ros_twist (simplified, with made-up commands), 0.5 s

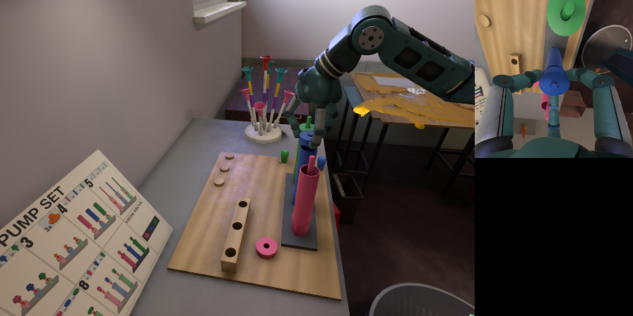R 573 148 247, 1 0 -100, -100 1 -1, 44, tips 0 -30 152, 27 16 152, -26 15 152. Base. Camera 436 687 549, 44 -70 -56, -85 -53 -2

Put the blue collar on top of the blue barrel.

twist: {linear: {x: 0.001, y: 0.000, z: -0.031}, angular: {x: 0.02, y: 0.00, z: 0.25}}
gripper: {position: 0.030}
thumb: {thumb_x: 0.000, thumb_y: -0.016, thumb_z: 0.007}
index: {index_x: 0.019, index_y: 0.011, index_z: 0.012}
middle: {middle_x: -0.022, middle_y: 0.010, middle_z: 0.013}
cmd_vel: {linear: {x: 0.000, y: 0.000}, angular: {z: 0.000}}
